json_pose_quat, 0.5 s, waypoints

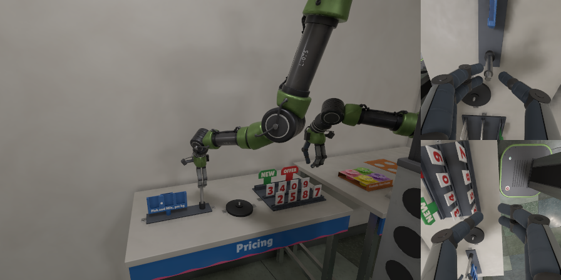R 326 41 993, 0 0 -100, -100 -9 0, 23, tips 0 -21 145, 12 19 147, -12 19 147. L 471 497 882, -1 -1 -100, 100 6 -1, 24, tips 0 21 145, 12 -20 146, -12 -20 146. Base. Camera -411 597 1337, 95 -16 -27, -18 -98 -3
{"right": {"position": [0.326, 0.041, 0.993], "rotation": [0.001, -0.737, 0.676, 0.000], "gripper": 0.023, "thumb": [0.000, -0.021, 0.145], "index": [0.012, 0.019, 0.147], "middle": [-0.012, 0.019, 0.147]}, "left": {"position": [0.471, 0.497, 0.882], "rotation": [0.000, -0.684, -0.729, 0.004], "gripper": 0.024, "thumb": [0.000, 0.021, 0.145], "index": [0.012, -0.020, 0.146], "middle": [-0.012, -0.020, 0.146]}, "base": [0.000, 0.000, 0.000]}

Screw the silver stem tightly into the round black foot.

{"right": {"index": [0.012, 0.020, 0.147], "middle": [-0.012, 0.020, 0.147]}, "left": {"position": [0.469, 0.498, 0.825], "rotation": [-0.001, -0.681, -0.732, -0.002], "index": [0.012, -0.020, 0.147], "middle": [-0.012, -0.020, 0.147]}}
